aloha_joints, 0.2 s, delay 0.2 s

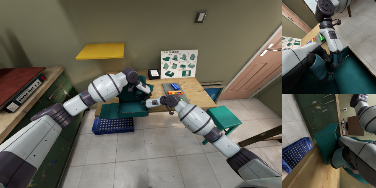R joints 34 38 -32 106 72 -45 -89, 669 -98 834, 67 20 -72, -17 98 11, 3, tips 21 57 151, 30 81 153, 5 79 153. L joints 73 25 -65 94 69 -72 -32, 672 -52 898, 9 16 -98, -4 99 16, 45, tips 21 -23 153, 30 -87 154, 6 -90 152. Torso joints 517. Base. Head -4 47. Camera 165 -5 1490, 68 -5 -73, -7 -100 0
[1.272, 0.442, -1.140, 1.633, 1.200, -1.259, -0.556, 0.38, 0.021, -0.023, 0.153, 0.030, -0.087, 0.154, 0.006, -0.090, 0.152, 0.598, 0.659, -0.566, 1.842, 1.250, -0.782, -1.553, 0.02, 0.021, 0.057, 0.151, 0.030, 0.081, 0.153, 0.005, 0.079, 0.153, 0.517, 0.000, 0.000, 0.000, -0.074, 0.818]

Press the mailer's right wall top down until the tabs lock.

[1.271, 0.434, -1.155, 1.611, 1.187, -1.265, -0.560, 0.46, 0.021, -0.023, 0.153, 0.030, -0.100, 0.155, 0.006, -0.096, 0.156, 0.602, 0.659, -0.564, 1.841, 1.256, -0.784, -1.558, 0.00, 0.025, 0.080, 0.141, 0.030, 0.066, 0.149, 0.006, 0.063, 0.145, 0.515, 0.000, 0.000, 0.000, -0.075, 0.818]
